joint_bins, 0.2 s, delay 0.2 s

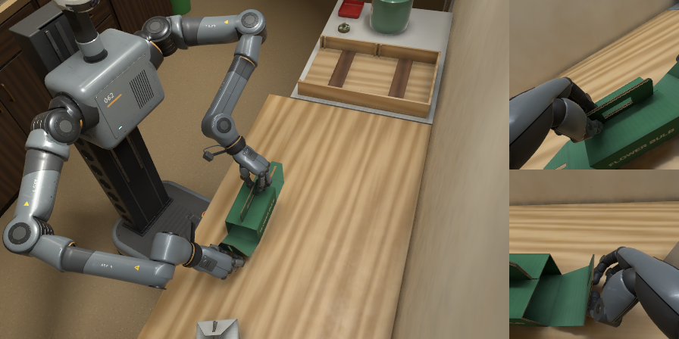R joints 28 67 -38 90 -92 43 -147, 579 -198 799, -11 58 -80, 98 -8 -19, 1, tips 17 34 107, 25 59 108, 6 44 75, -13 40 67. L joints 82 52 -96 123 35 -70 117, 544 3 853, 7 -17 -98, -99 -15 -5, 0, tips 17 -39 123, 24 -55 125, 6 -55 123, -14 -43 56. Torso joints 564. Base. Camera 1004 -581 1859, -39 50 -78, 85 52 -9

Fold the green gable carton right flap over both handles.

131 128 129 134 128 129 133 4 128 128 128 128 128 128 128 128 128 128 128 128 128 128 128 128 128 128 128 1 128 128 128 128 128 128 128 128 128 128 128 128 128 128 128 128
